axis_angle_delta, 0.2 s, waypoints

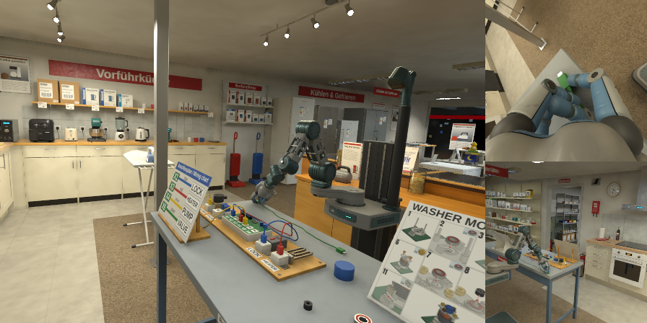R 481 -287 19, -2 -67 -74, 2 74 -67, 0, tips 0 21 129, 17 0 155, 0 -19 96, -17 0 155. Base. Camera 1295 1003 467, -47 -87 -15, -88 47 5

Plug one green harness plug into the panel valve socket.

position: 0.1 -0.9 2.5; rotation: 0.02 -0.78 0.62 0.3; thumb: 0.0 0.8 -0.8; index: -1.9 0.0 -1.1; middle: 0.0 -0.5 0.2; ring: 1.9 0.0 -1.1
base: 0.0 0.0 0.0
